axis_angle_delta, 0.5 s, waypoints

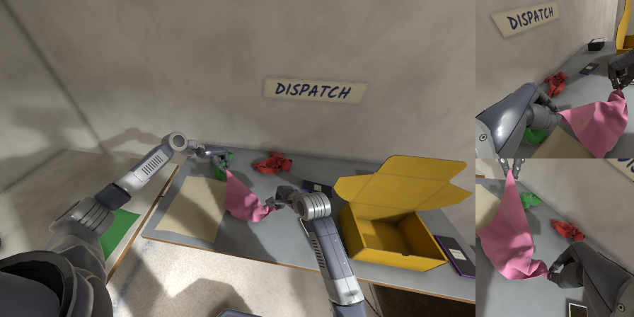R 518 -75 87, 4 13 -99, 98 18 6, 0, tips 15 39 125, 17 52 126, 6 45 62, -10 43 56, -22 42 51. L 598 150 174, -7 -38 -92, -82 55 -17, 0, tips 14 -39 125, 16 -53 126, 7 -45 63, -10 -43 56, -22 -42 51. Base. Head 10 42. Camera 116 15 684, 73 13 -67, 17 -98 0

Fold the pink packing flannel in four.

right position: -1.4 -2.2 5.8; rotation: 0.95 -0.31 0.00 6.1; thumb: 0.1 1.3 -0.5; index: 0.1 -1.2 -0.5; middle: 0.0 0.0 0.0; ring: 0.0 0.0 0.0; little: 0.0 0.0 0.0
left position: -4.3 1.8 3.0; rotation: -0.26 -0.04 0.96 9.8; thumb: 0.2 -1.5 -0.5; index: 0.2 1.4 -0.5; middle: 0.0 0.0 0.0; ring: 0.0 0.0 0.0; little: 0.0 0.0 0.0
